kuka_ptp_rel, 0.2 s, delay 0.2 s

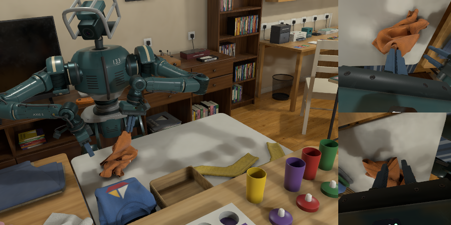R joints 80 51 -91 124 86 -74 -29, 353 -130 851, -4 23 -97, -98 -19 0, 32. L joints 74 38 -74 128 -99 85 98, 343 50 915, 6 -30 -95, 17 -94 30, 3. Torso joints 341. Base. Camera 1443 -96 1496, -87 26 -42, 31 95 -6

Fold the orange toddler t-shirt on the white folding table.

R: PTP_REL {A1 -0.99, A2 -3.59, A3 -1.34, A4 -1.71, A5 -2.61, A6 -0.65, A7 2.85}
R: GRIP(24.7)
L: GRIP(5.2)
